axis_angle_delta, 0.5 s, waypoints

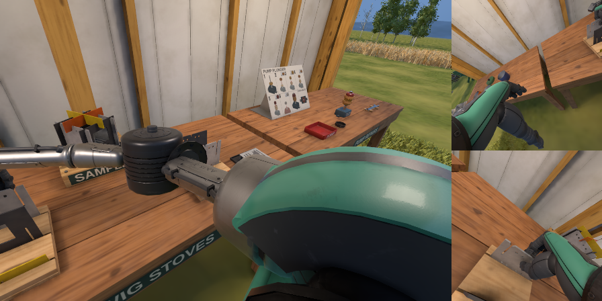R 700 -97 104, 6 -3 -100, 94 -33 7, 0, tips 15 38 124, 21 52 125, 4 53 124, -13 52 122, -28 52 109. L 360 445 341, 0 0 -100, -100 -1 0, 96, tips 15 12 123, 21 -106 124, 4 -106 125, -13 -107 122, -28 -104 102. Base. Head -59 30. Camera 86 -77 506, 40 -74 -54, -85 -52 7

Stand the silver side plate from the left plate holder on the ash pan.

right position: -0.6 -1.2 4.9; rotation: 0.10 0.03 -1.00 3.6; thumb: 0.2 1.8 -0.7; index: -0.1 -0.9 -0.4; middle: 0.0 -0.4 -0.1; ring: 0.1 -0.3 -0.2; little: 0.0 -0.1 0.0
left position: 0.0 0.0 0.0
base: 0.0 0.0 0.0
